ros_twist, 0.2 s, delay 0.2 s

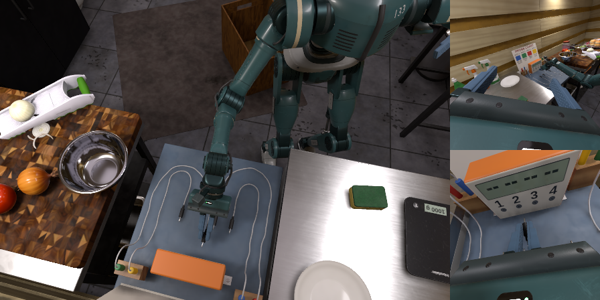R 596 -532 54, 75 -26 -61, -33 -94 -1, 10. L 351 95 403, 54 -84 -7, -79 -47 -39, 110. Base. Camera 749 -486 920, -43 4 -90, 12 99 -1

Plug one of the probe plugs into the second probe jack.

right_twist: {linear: {x: 0.022, y: -0.007, z: -0.001}, angular: {x: 0.00, y: 0.00, z: 0.00}}
right_gripper: {position: 0.000}
left_twist: {linear: {x: 0.000, y: 0.000, z: 0.000}, angular: {x: 0.00, y: 0.00, z: 0.00}}
left_gripper: {position: 0.110}
cmd_vel: {linear: {x: 0.000, y: 0.000}, angular: {z: 0.00}}
